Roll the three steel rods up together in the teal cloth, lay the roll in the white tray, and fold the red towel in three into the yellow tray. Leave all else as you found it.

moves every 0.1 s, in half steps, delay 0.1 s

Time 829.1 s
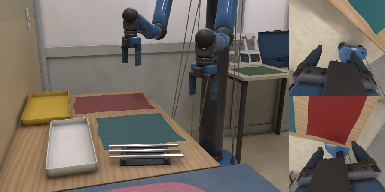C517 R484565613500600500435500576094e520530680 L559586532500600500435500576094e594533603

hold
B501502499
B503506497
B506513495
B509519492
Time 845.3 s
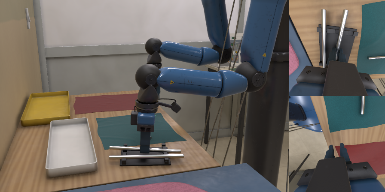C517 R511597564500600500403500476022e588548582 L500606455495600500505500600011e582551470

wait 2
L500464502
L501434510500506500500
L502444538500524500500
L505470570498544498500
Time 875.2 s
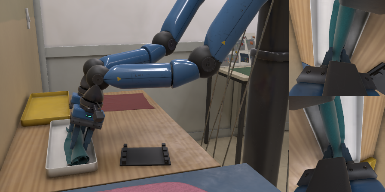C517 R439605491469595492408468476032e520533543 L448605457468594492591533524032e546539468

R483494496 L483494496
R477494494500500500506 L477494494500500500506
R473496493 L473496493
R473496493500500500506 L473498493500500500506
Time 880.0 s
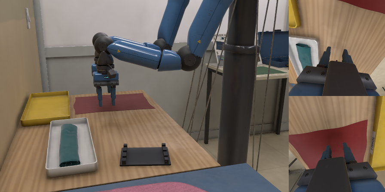C517 R452592576500600500402500479040e521546615 L462591530500600500598500521040e541545527

B502445500
B502450499
B501455500
B501462500
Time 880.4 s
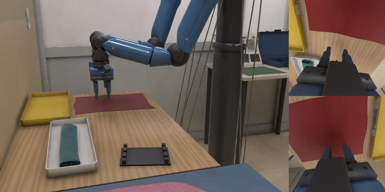C517 R445592600500600500402500479040e514546639 L455592554500600500598500521040e534545551

R502498498 B501469500
B500477500
B500486500
B500494500
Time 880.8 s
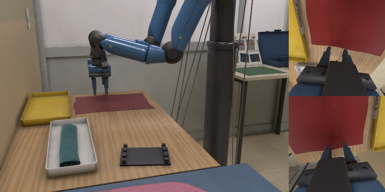C517 R441592614500600500402500479040e510546652 L451592567500600500598500521040e530545564

hold
hold
hold
hold
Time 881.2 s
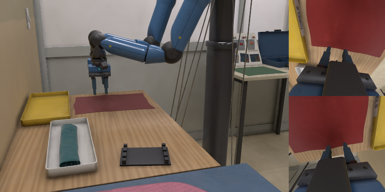C517 R441591615500600500402500479040e510546654 L451592568500600500598500521040e530545566

hold
R500536502 L500536502
R500572498 L502572500
R500580498 L502578498
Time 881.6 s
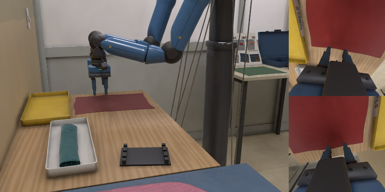C517 R441595615500600500402500479040e510546654 L450595569500600500598500521040e530545566

R500566498 L500566498500500500500
R500546500 L500548500
R500528500 L500528502
R500512502 L500512502
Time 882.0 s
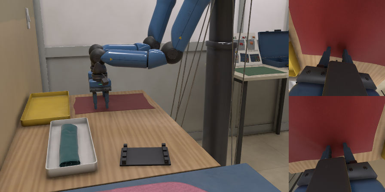C517 R441609615500600500402500479040e510546654 L451609568500600500598500521040e530545566

R502506502
hold
R500506500500500498490 L502506500500500500490
hold
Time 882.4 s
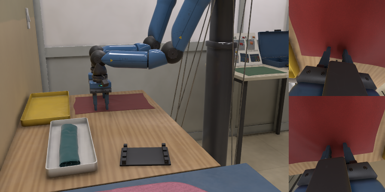C517 R441610615500600500402500479040e510546654 L451610568500600500598500521040e530545566

hold
hold
hold
hold
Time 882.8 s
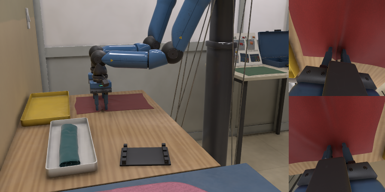C517 R441610615500600500402500479030e510546654 L451610568500600500598500521030e530545566

R500506502500500500490 L500506500500500500490
R500506502500500500490 L500506500500500500490
hold
hold
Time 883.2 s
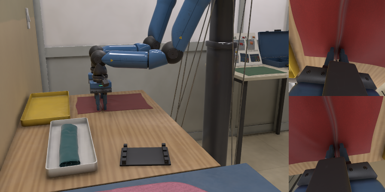C517 R441610615500600499402500479020e510546654 L451610568500600500598500521021e530545566

R500506502500500500490 L500506498500500500490
R500506502500500500490 L500506498500500500490
R500506502502500500503 L500506498500500500490
hold
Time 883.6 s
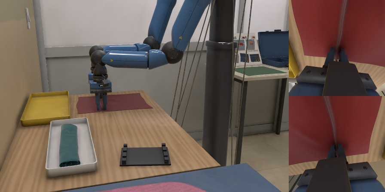C517 R441610615500600499402499479011e510546654 L451610568500600500598500521020e530545566

hold
L500506500500500498503
R502506502500500498493 L500506500500500498495
R500506502500500498493 L500504498500500500495
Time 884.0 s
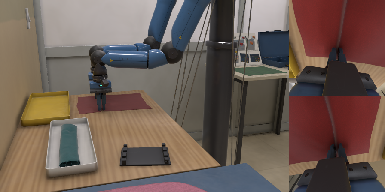C517 R441610615500600500402500479014e510546654 L451610568500600499598500521011e530545566

R500506504500500500493 L502504496500500500495
L502504496500500500494
L500504498500500500495
R500506502500500500495
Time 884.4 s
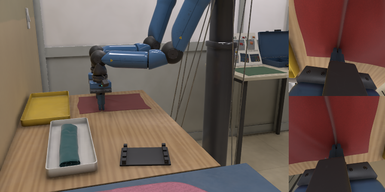C517 R441610615500600499402499479004e510546654 L451610568500600500598500521003e530545566

hold
hold
hold
hold
R500480502 L500480498
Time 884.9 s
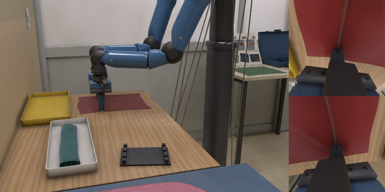C517 R441610615499600499402499479002e510546654 L451610568500600500598500521002e530545566

R496452500500498500500 L498452498500498502500
R485428495499496506500 L493428495499496506500
R477412490499496512500 L487412489497496512500
R471404487498496516500 L478404486496496517500
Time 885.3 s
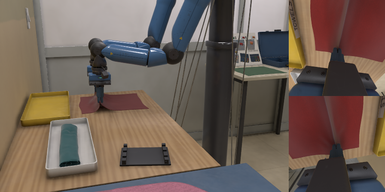C517 R438599614496600498403496478002e511547654 L449598567496600499597504522002e532546566

R464404484496494519500 L472404483494494517500
R456408482498496518500 L462406482496496517500
R450410481498498516500 L454410481496498517500
R446412479496498517500 L447414477494498517500
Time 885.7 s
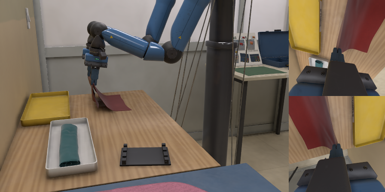C517 R430577610483598495405482475002e507545652 L443577564483598496595517525002e529545565

R444414480496500517500 L443414478494500517500
R444416480496500517500 L443416478496500517500
R444418480496500517500 L445418477495500515500
R446426481497500512500 L448426479497500512500
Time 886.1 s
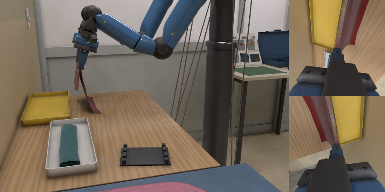C517 R418559605471595492408470475002e498540647 L430559559471595492592530525002e520540564

R448436481499500510500 L448436479497500510500
R450448483499500508500 L450446481497500508500
R454460485499500506500 L454458483
R461488488 L460488486
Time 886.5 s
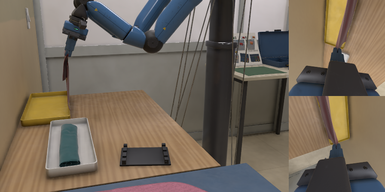C517 R406545601465593490410464476002e488532641 L419545555465593491590536524002e509533563

R465516490 L467518489498500502500
R467534491498502504500 L467534489499500506500
R465540492499502506500 L465538490499500506500
R463542492499500508500 L463540490499500508500
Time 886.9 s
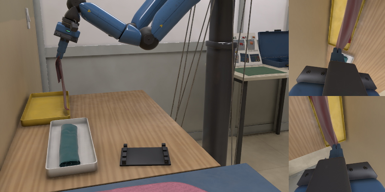C517 R398549599463592490411462477002e484528640 L411549552463592490589538523002e505529562

R459542490499500510500 L459542488497498510500
R459548490497500510500 L459548488497498510500
R459554490497500510500 L459554488497500510500
R459558490497500510500 L461558488497500510500
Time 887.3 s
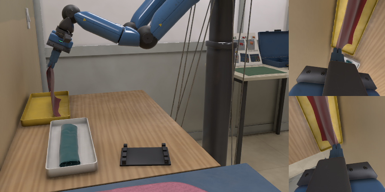C517 R389559596457590488413456477002e482527640 L402559550458590489587544523002e503528561

R459558490497500508500 L461558488497500508500
R459560490497500508500 L459558488497500508500
R459558490499500510500 L459558488497500510500
R461558492499500510500 L463556490497500510500
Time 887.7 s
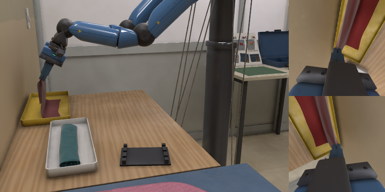C517 R380571594452587487416450478002e479524639 L392571547452587487584550522002e501525560

R465550494497500508500 L467550491499500508500
R479534496499500506500 L479534494499500506500
R492516499 L492516497
hold
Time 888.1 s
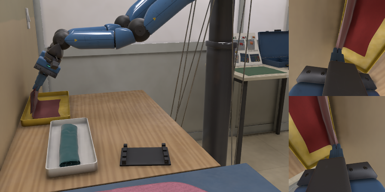C517 R373580592448584486419446478002e474518637 L386580545448584486581554521002e496520560

L502502500
hold
R502504502
hold
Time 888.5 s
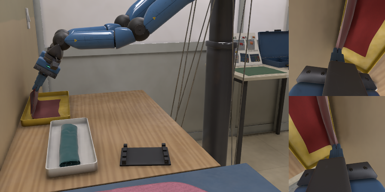C517 R373580592448584486419446478002e474518637 L386580545448584486581554521002e495520560

hold
hold
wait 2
R517524506 L519524504
R533548511 L535548508
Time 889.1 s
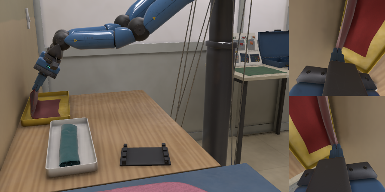C517 R373580592448584486419446478002e474518637 L386580545448584486581554521002e495520560

R544558514 L543556512
R546552513500502498500 L545550511500500498500
R544550514 L545550511
R539548512502500498500 L539550510502500496500
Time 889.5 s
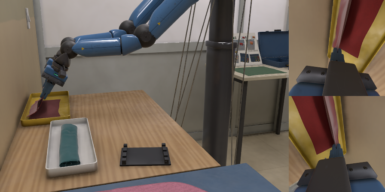C517 R381591594448584486418446478002e481526639 L393590547448584486582554521002e503527561

R533548511502500496500 L533548509
R529546509502500496500 L529546507502498496500
R527546507502500496500 L529546505
R527542507502500496514 L527540505500500496514
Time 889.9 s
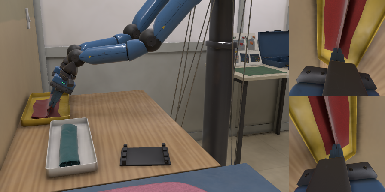C517 R388600596450586486417448478002e485530641 L400600549450586487583551522002e507531562

R519526506 L521526504
R510508503 L510506501
hold
hold
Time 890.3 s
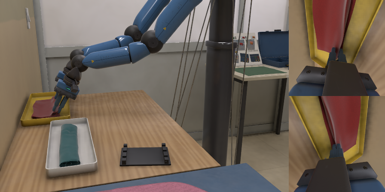C517 R391605597452587487416450478007e487531641 L404605550452587487584550522016e509533562

hold
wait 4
L500500500
R500500498
hold
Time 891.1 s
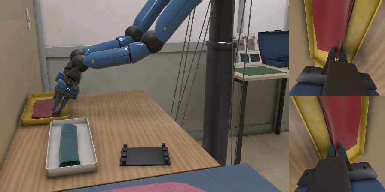C517 R392606597452587487416450478016e487531642 L404606550452587487584550522016e509533562

hold
hold
R504494502500500500506 L504494500500500500506
R508486503500500500508 L508486501500500500508
R517470504 L517472504
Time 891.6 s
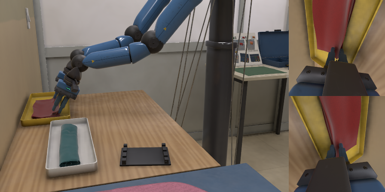C517 R392605597452587487416450478016e487532642 L404605550452587487584550522016e510533562

R527456507500500500514 L527458507500500500510
R535452510500500498500 L535450508502500498500
R542456516501500494516 L545454507501500494516
R557462526505500485500 L563462506503500486500
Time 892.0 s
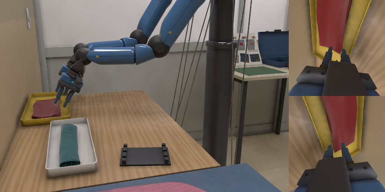C517 R397597598452587487416451478030e494537645 L410597551452587487584549522030e517538563

R572468537506500479519 L581470504506500479519
R581472542505500475500 L589472503507500475500
R583474544507500475520 L593472504507500473519
R583472542507500475500 L593472502505500473500
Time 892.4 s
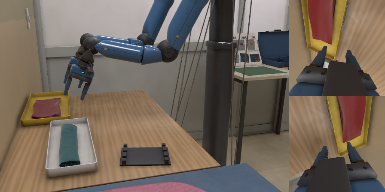C517 R412589606464593490410463476063e502543650 L426589552464593490590537524064e526543563

R576474538507500475500 L587476503505500475500
R547486525504500483500 L553486503505500485500
L518496500
hold
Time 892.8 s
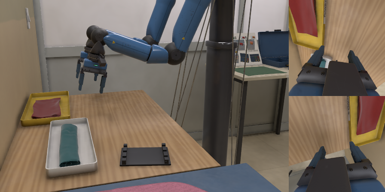C517 R427584613479598494406478475080e508545653 L443584553479598494594522525080e533546562

R498500500
hold
hold
hold
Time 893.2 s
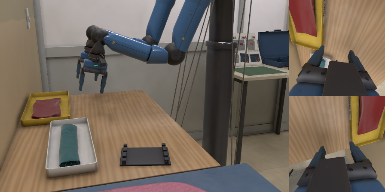C517 R427585613480598494406479475080e507545653 L443584553479598494594521525080e533546562

hold
hold
hold
hold
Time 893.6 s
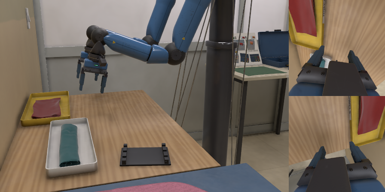C517 R427584613480598494406479475080e507545653 L443584553479598494594521525080e533546562

hold
hold
hold
hold
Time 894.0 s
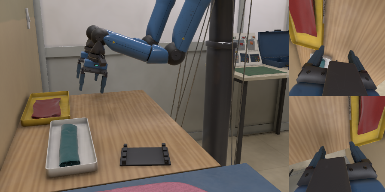C517 R427584613480598494406479475080e507545653 L443584553480598494594521525080e532546562

hold
hold
hold
hold
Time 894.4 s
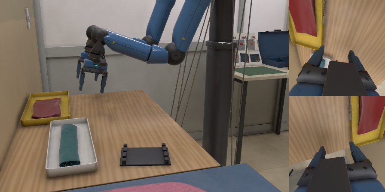C517 R427584613480598494406479475080e507545653 L443584553480598494594521525080e533546562

done
